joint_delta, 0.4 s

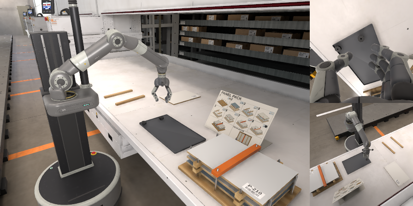R joints -78 52 13 73 -30 66 15, 106 672 751, 0 0 -100, 50 87 0, 50, tips 0 -38 176, 30 36 178, 0 36 178, -30 35 178. Torso joints 624. Base. Camera 1314 -154 1342, -78 49 -39, 54 84 -1

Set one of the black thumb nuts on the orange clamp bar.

R501500500500501500500500t500500500i500500500m500500500r500500500 B485500500
